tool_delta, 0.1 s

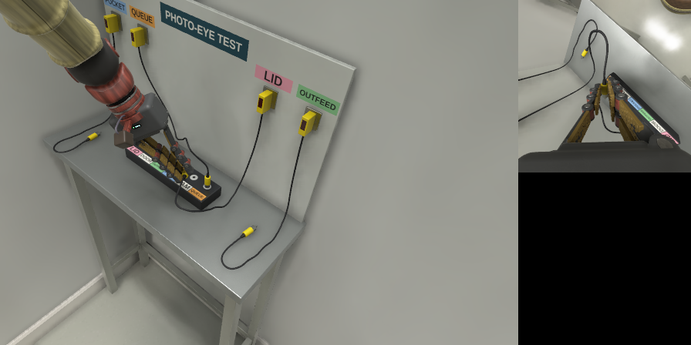R -103 520 550, 49 87 6, -87 50 -3, 14. Camera 663, 9 68 73, 99 -13 0

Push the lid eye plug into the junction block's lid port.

R496528475519501470486
